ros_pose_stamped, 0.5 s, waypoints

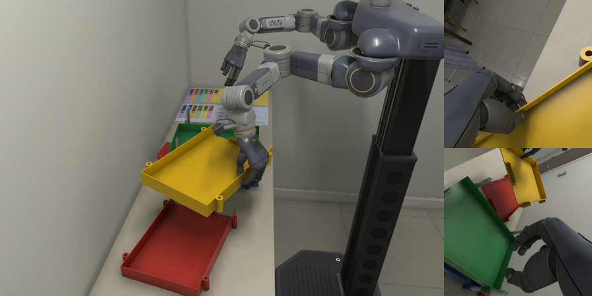R 497 -188 335, 42 6 -91, -3 100 6, 28, tips 15 25 124, 23 69 125, 7 69 125, -10 40 66, -22 39 60. L 410 337 248, 29 -17 -94, 81 -49 34, 0, tips 16 -41 124, 24 -54 125, 7 -55 126, -10 -43 56, -22 -42 51. Base. Camera 383 1202 868, 9 -85 -52, -99 -10 0
right_pose: {position: {x: 0.4971, y: -0.1880, z: 0.3349}, orientation: {x: -0.008, y: 0.976, z: 0.030, w: 0.215}}
right_gripper: {position: 0.0283}
right_thumb: {thumb_x: 0.0152, thumb_y: 0.0254, thumb_z: 0.1243}
right_index: {index_x: 0.0233, index_y: 0.0686, index_z: 0.1254}
right_middle: {middle_x: 0.0068, middle_y: 0.0687, middle_z: 0.1252}
right_ring: {ring_x: -0.0099, ring_y: 0.0403, ring_z: 0.0656}
right_little: {little_x: -0.0216, little_y: 0.0390, little_z: 0.0597}
left_pose: {position: {x: 0.4102, y: 0.3375, z: 0.2476}, orientation: {x: 0.858, y: 0.485, z: 0.086, w: 0.149}}
left_gripper: {position: 0.0000}
left_thumb: {thumb_x: 0.0157, thumb_y: -0.0415, thumb_z: 0.1240}
left_index: {index_x: 0.0242, index_y: -0.0544, index_z: 0.1249}
left_middle: {middle_x: 0.0066, middle_y: -0.0548, middle_z: 0.1256}
left_ring: {ring_x: -0.0104, ring_y: -0.0431, ring_z: 0.0556}
left_little: {little_x: -0.0220, little_y: -0.0416, little_z: 0.0511}
base: {forward: 0.0000, left: 0.0000, turn_left: 0.000}

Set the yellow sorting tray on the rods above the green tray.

right_pose: {position: {x: 0.4973, y: -0.1884, z: 0.3347}, orientation: {x: -0.008, y: 0.976, z: 0.030, w: 0.215}}
right_gripper: {position: 0.0286}
right_thumb: {thumb_x: 0.0153, thumb_y: 0.0251, thumb_z: 0.1243}
right_index: {index_x: 0.0233, index_y: 0.0687, index_z: 0.1254}
right_middle: {middle_x: 0.0068, middle_y: 0.0688, middle_z: 0.1252}
right_little: {little_x: -0.0214, little_y: 0.0390, little_z: 0.0598}
left_pose: {position: {x: 0.4212, y: 0.2603, z: 0.2786}, orientation: {x: 0.926, y: 0.333, z: 0.063, w: 0.165}}
left_thumb: {thumb_x: 0.0211, thumb_y: -0.0793, thumb_z: 0.1016}
left_index: {index_x: 0.0193, index_y: -0.0355, index_z: 0.1154}
left_middle: {middle_x: 0.0042, middle_y: -0.0341, middle_z: 0.1128}
left_ring: {ring_x: -0.0107, ring_y: -0.0435, ring_z: 0.0553}
left_little: {little_x: -0.0215, little_y: -0.0415, little_z: 0.0510}
base: {forward: -0.0001, left: 0.0000, turn_left: 0.000}
